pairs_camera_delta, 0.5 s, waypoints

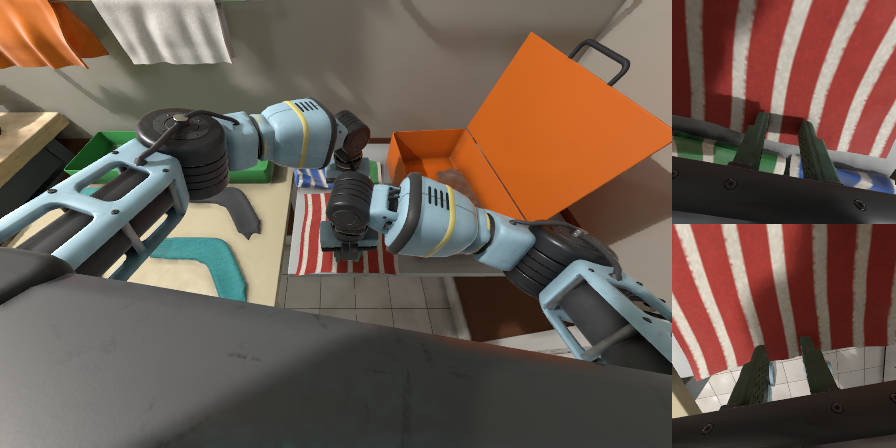R 27 76 533, 2 54 84, 100 -3 0, 34. L 29 -86 662, 0 54 84, -100 2 -1, 32. Base. Head 9 57. Camera 1308, 0 -54 -84

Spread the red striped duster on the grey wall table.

R: position x=+2 y=+16 z=+12 rotation rx=+0.0 ry=-0.4 rz=+0.3 | L: position x=+0 y=-2 z=-3 rotation rx=+0.0 ry=+0.2 rz=-0.1 | base forward=+0 left=+0 turn_left=+0.0 | head pan=+0.0 tilt=-0.1
